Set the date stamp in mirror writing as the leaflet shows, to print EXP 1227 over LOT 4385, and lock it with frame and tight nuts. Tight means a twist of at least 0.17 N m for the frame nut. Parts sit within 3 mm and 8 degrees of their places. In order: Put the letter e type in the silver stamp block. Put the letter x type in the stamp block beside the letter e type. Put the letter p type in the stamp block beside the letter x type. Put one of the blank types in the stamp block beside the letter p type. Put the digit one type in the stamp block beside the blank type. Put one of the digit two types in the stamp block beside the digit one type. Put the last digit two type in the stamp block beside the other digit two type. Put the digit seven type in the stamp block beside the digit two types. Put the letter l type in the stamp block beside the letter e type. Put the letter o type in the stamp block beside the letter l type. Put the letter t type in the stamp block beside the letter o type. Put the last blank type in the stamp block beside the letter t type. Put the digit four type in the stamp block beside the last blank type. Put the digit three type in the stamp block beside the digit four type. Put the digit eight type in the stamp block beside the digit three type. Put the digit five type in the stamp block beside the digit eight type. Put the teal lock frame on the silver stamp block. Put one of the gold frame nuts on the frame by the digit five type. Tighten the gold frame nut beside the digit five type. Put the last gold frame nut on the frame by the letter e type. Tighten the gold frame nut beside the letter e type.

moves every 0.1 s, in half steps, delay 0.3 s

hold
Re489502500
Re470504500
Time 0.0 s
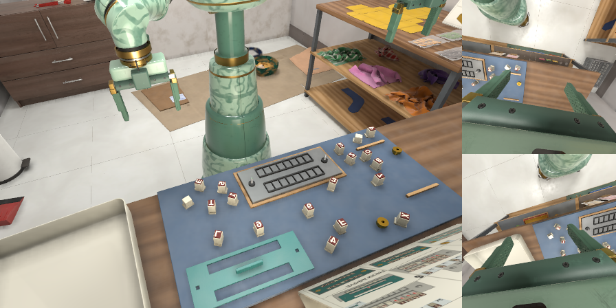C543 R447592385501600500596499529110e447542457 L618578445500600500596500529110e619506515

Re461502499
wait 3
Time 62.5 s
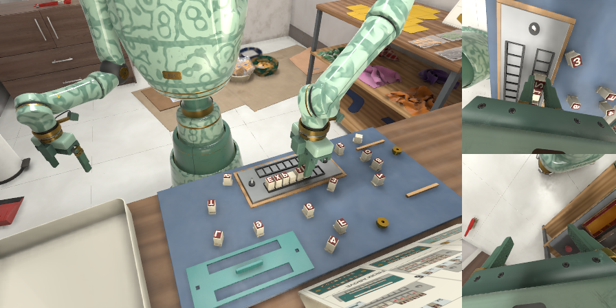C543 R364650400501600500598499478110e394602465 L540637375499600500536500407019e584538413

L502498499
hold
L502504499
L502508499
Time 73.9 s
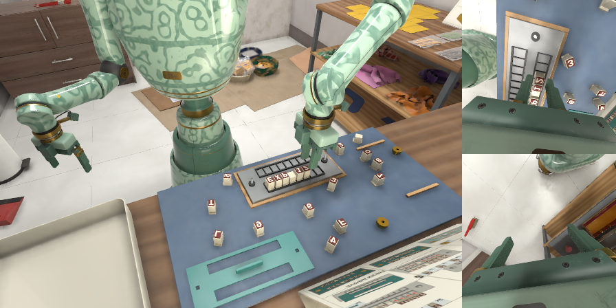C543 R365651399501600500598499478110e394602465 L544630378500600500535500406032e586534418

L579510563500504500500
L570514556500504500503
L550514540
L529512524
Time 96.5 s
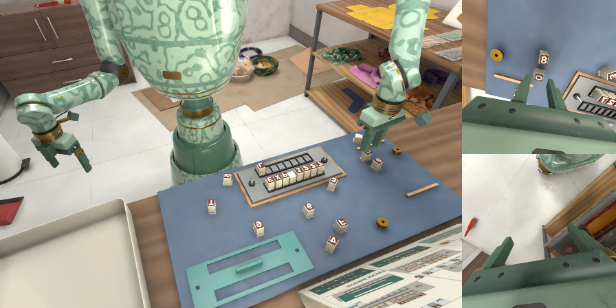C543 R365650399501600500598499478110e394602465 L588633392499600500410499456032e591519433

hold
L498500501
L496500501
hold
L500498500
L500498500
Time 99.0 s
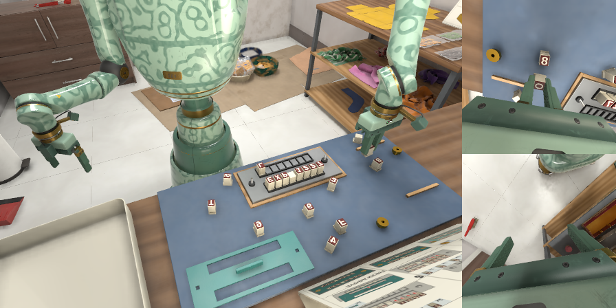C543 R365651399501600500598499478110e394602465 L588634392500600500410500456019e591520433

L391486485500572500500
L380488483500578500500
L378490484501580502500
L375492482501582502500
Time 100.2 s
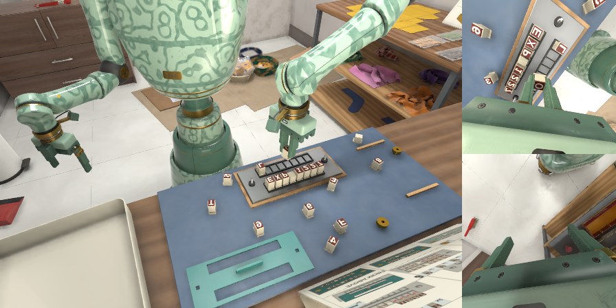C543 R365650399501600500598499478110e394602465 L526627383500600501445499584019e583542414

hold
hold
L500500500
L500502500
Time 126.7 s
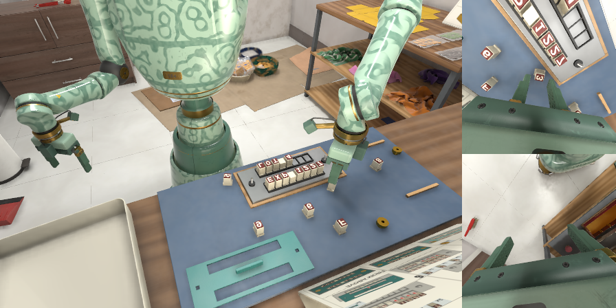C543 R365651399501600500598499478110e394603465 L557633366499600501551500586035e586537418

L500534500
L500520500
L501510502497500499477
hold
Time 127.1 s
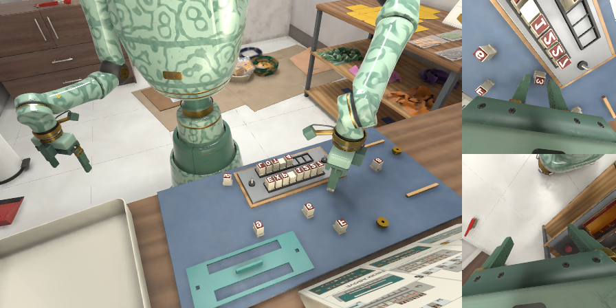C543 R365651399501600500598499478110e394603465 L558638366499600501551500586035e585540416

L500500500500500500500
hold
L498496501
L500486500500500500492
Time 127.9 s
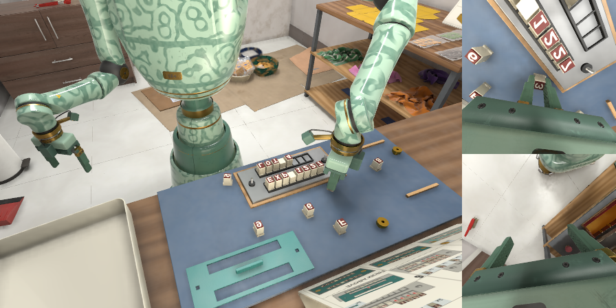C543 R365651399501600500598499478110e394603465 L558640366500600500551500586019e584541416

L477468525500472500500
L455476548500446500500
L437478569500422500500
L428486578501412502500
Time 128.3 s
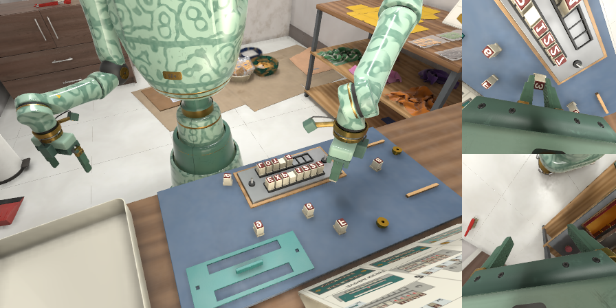C543 R365650399501600500598499478110e394603465 L557631367500600500548500588019e586535419

L427496576501414502500
L444508558503432501500
L466514537503456501500
L485510518500480500500
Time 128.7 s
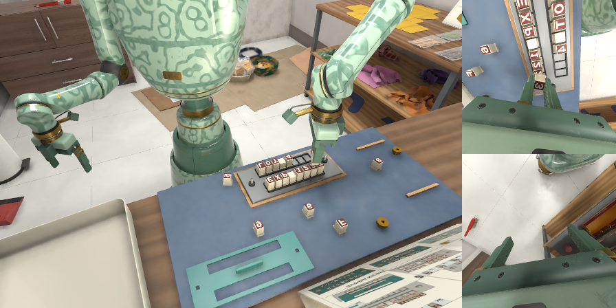C543 R365651399501600500598499478110e394603465 L545627380500600500500500600019e588532421

L496504506500494500500
hold
hold
L500508500
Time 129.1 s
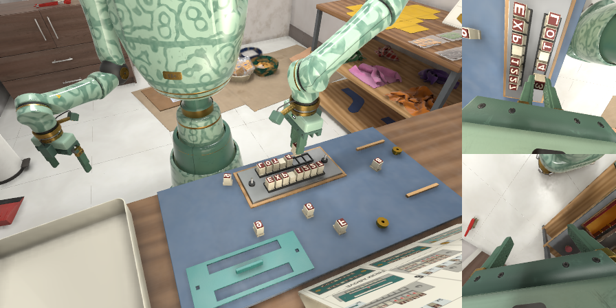C543 R365651399501600500598499478110e394603465 L537629389500600500465500594019e587535421

L500518500
L500528500
L500534500
L500530500e494512489
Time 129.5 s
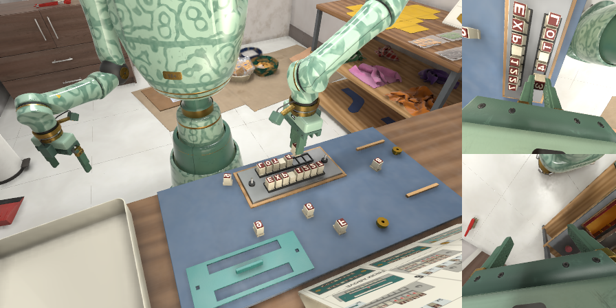C543 R365650399501600500598499478110e394603465 L536630389500600501465499594019e587535421

L500520500
L500512500
L499510503
L500506500
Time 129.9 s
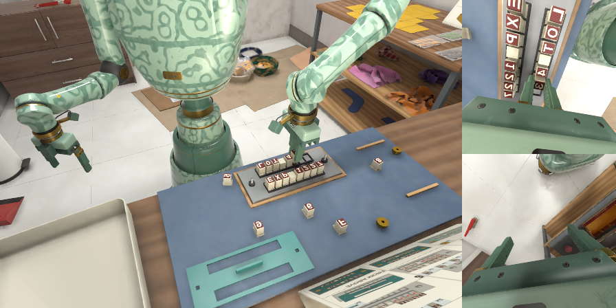C543 R365650399501600500598499478110e394602465 L537636389500600501465499594019e586539419

hold
hold
hold
L500500500498500501510
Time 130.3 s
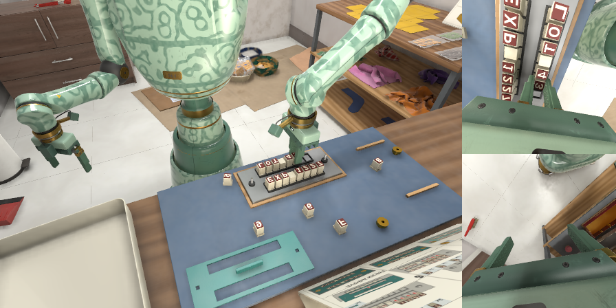C543 R365650399501600500598499478110e394602465 L537638389500600501465499594019e585540418

hold
hold
L498498501
L498492501
L500482500
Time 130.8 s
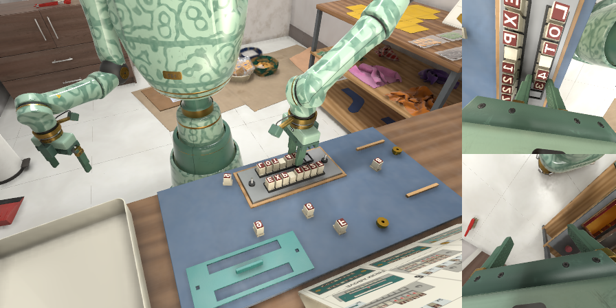C543 R365650399501600500598499478110e394602465 L537638388499600500465499594029e585540418

L501472502
L501466502
L508468499
L522476496500498500500
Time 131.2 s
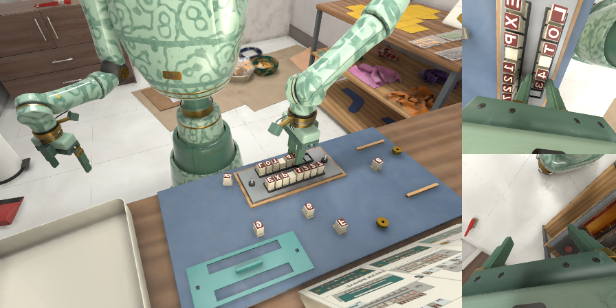C543 R365651399501600500598499478110e394602465 L537637388499600500465500594029e586539419

L550484493500496500503
L582490492500492500500
L605494491500490500500
L614496487500490500500
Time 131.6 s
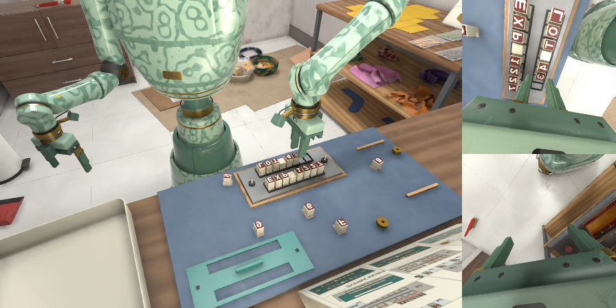C543 R365651399501600500598499478110e394602465 L539630388500600500464500593029e587534421

L618500486502490499500
L617504489500488500500
L615506489500488500500
L611508489499490498503
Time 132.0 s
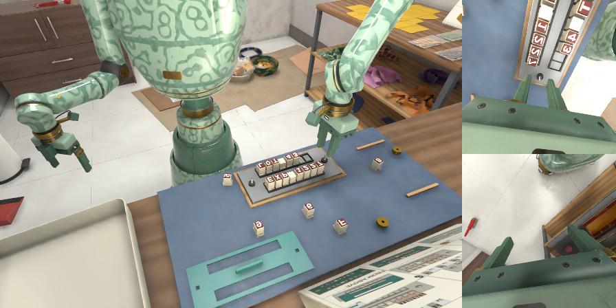C543 R365650399501600500598499478110e394602465 L559629386499600500458500591032e590524427

L592512489499492498500
L563514493
L533512497500496500500
L513504500
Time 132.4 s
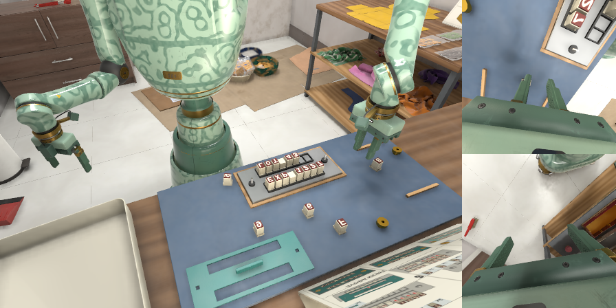C543 R365650399501600500598499478110e394602465 L583630384499600500451500587035e590521430

hold
hold
L500500500
L500508500
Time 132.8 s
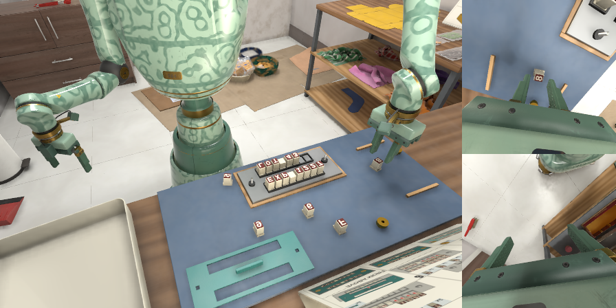C543 R365650399501600500598499478110e394602465 L592633383499600500448500586035e590523429

L501524502
L501536502
L500538500
L500528500
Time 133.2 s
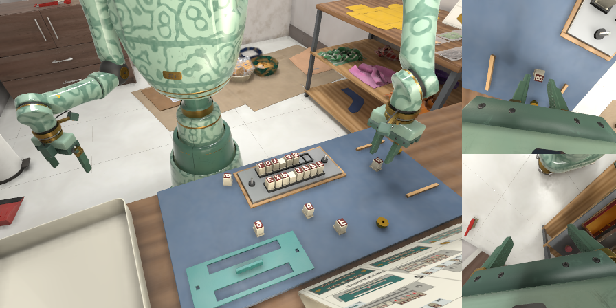C543 R365650399501600500598499478110e394602465 L592634383500600500448500586035e590523428

L501516502
hold
hold
hold
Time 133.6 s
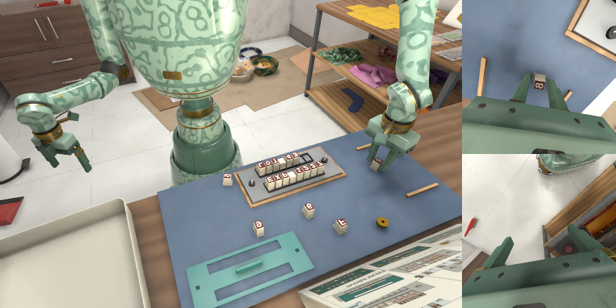C543 R365650399501600500598499478110e394602465 L593641383499600500448500586035e589528426

L500500500500500500477
hold
hold
L500498500
L500492500
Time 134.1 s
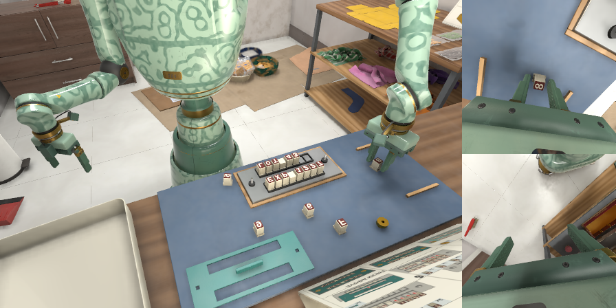C543 R365650399501600500598499478110e394602465 L593641383500600500448500586033e589529426

L500480500500500500492
L500464500
L500450500
L492452503
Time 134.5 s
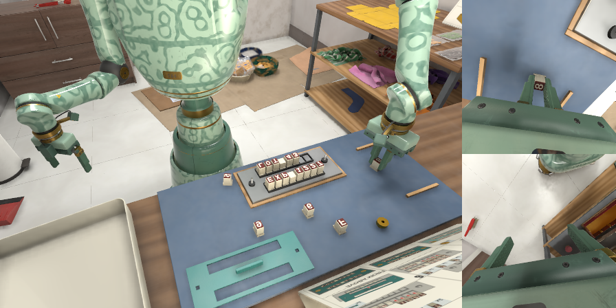C543 R365651399501600500598499478110e394602465 L593641383500600500448500586019e589528426

L480466505500502500500
L456478507500506500500
L426482511500508500500e502492512
L403482515500510500500
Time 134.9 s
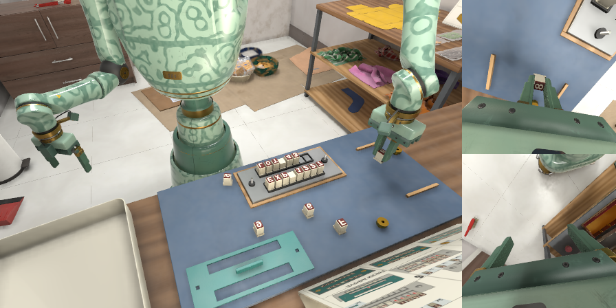C543 R365650399501600500598499478110e394602465 L592632383500600500448500586019e590522429

L395486516500510500500
L394492518501510502500
L393496516501510502500
L393498516500510500500
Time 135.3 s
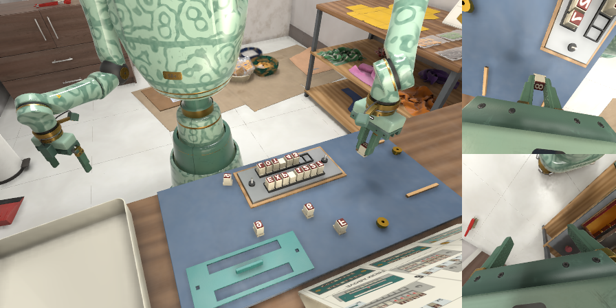C543 R365651399501600500598499478110e394603465 L578628385500600499453501588019e591519431

L396502517500510500500
L412506514501508502500
L439512509501506502500
L468510505
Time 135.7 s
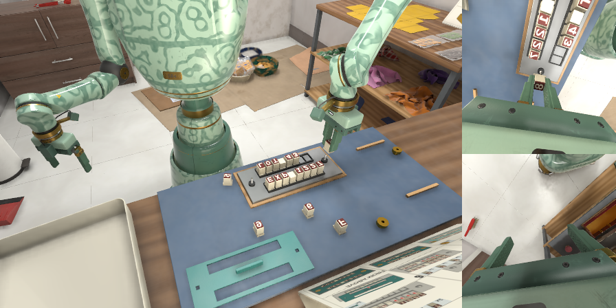C543 R365650399501600500598499478110e394603465 L555627388500600500460500592019e590523428

L489506504
hold
hold
L500498500
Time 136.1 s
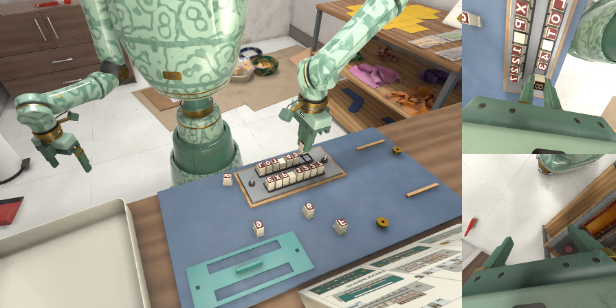C543 R365651399501600500598499478110e394603465 L542629390499600500464500593019e589531423

L500504500
L500514500500502500500
L500524500
L498530501
L498530501
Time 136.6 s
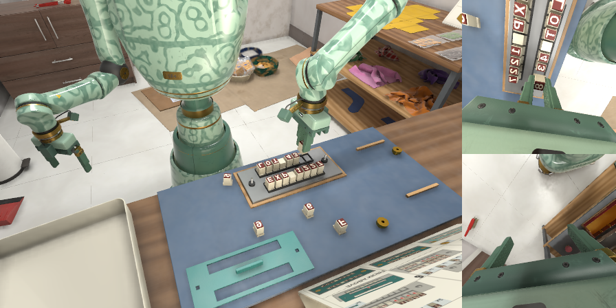C543 R365650399501600500598499478110e394603465 L541629390499600500464500593019e589531423

L500524500
L500518500
L500512500
L500508500
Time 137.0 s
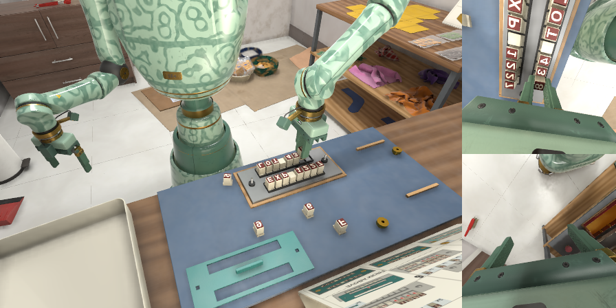C543 R365651399501600500598499478110e394603465 L541635390499600501465499594019e588535421

hold
hold
hold
L500498500500500500510
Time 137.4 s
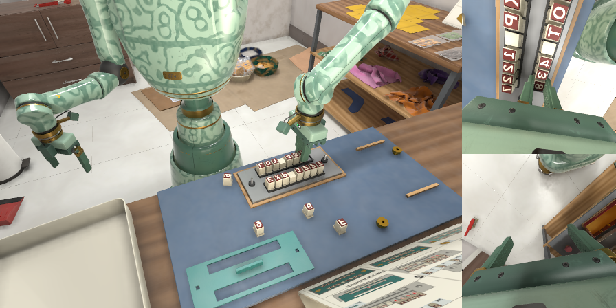C543 R365650399501600500598499478110e394603465 L541638390499600500465499594019e587537421

hold
hold
hold
L500494500
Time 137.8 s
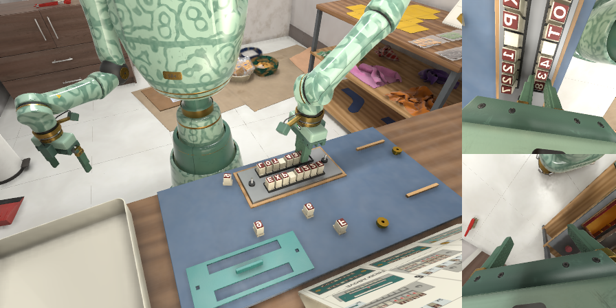C543 R365650399501600500598499478110e394603465 L541638390499600501465499594029e587537421

L500484500
L500472500
L499464503
L491466499500496500500
L478476493500488500500
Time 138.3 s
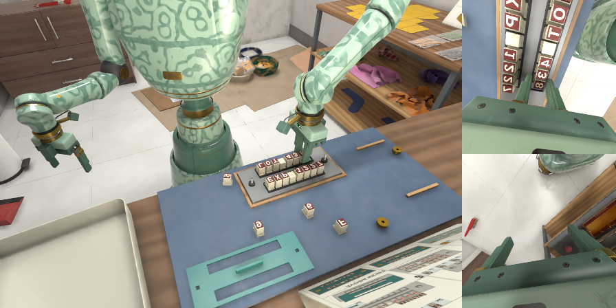C543 R365651399501600500598499478110e394603465 L541637390499600501465499594029e587536421

L454486484500470500503
L422490477500452500500
L399492472500440500500
L391496468500434500500e448576436
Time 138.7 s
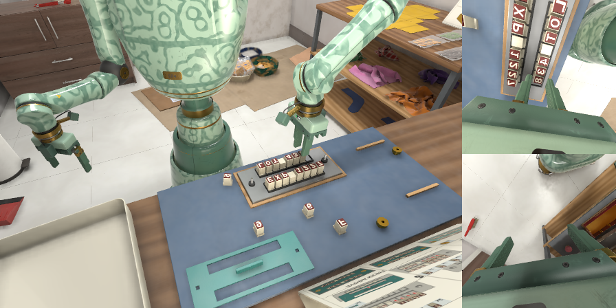C543 R365650399501600500598499478110e394603465 L539630390499600500461500592029e588533422

L389500467500432500500
L389504467500432500500
L389506469500432500503
L392510470500434500500
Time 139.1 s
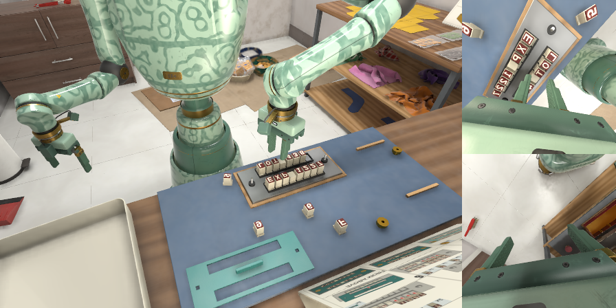C543 R365651399501600500598499478110e394603465 L520629384499600501428499569032e581547412

L410512474500446500500
L439514483500464500500e444524469
L467510490500480500500e469504479
L488504496498492501500e488498491
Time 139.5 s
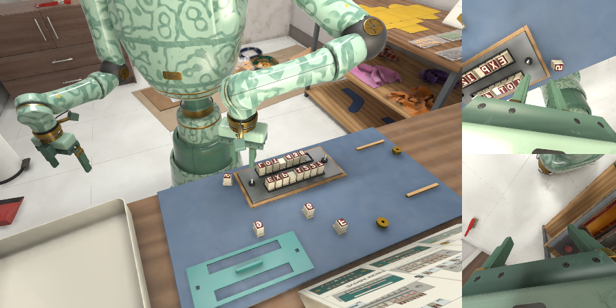C543 R365650399501600500598499478110e394603465 L497631376500600501404499526035e564563399

hold
hold
hold
L500516500e497500497
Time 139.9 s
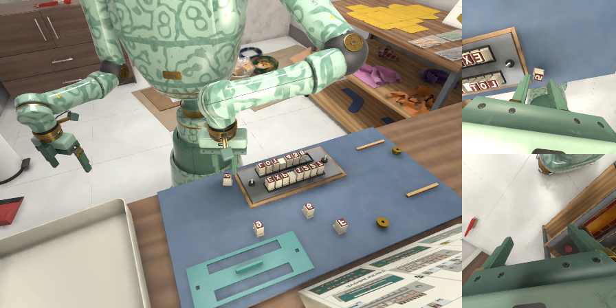C543 R365651399501600500598499478110e394602465 L489633374500600501400500508035e556566394

L499532498e494502496
L499538498e491508499
L501534502
L501522502
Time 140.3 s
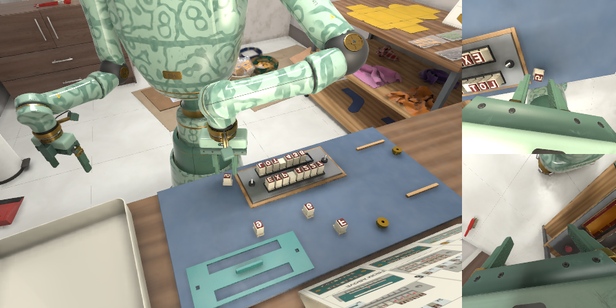C543 R365651399501600500598499478110e394602465 L489634374500600501400500508035e556566394

L500508500500500500477
L500502500
hold
hold
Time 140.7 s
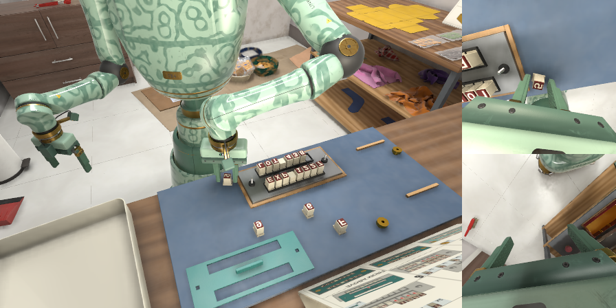C543 R365650399501600500598499478110e394602465 L489641374500600501400500508035e554568395

L501498502
L500486500500500500492
L500472500
L500458500
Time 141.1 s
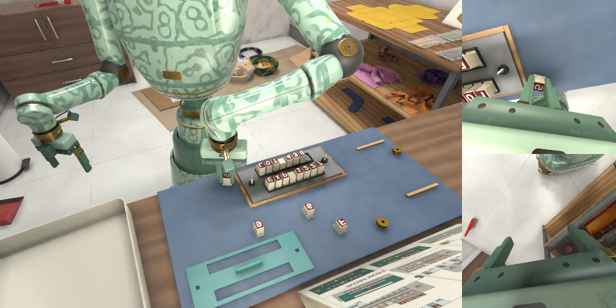C543 R365651399501600500598499478110e394602465 L489642373500600501400500508019e554568395

L503450501500498500500
L514458504500488500500
L529474509500472500500
L557484518502444499500
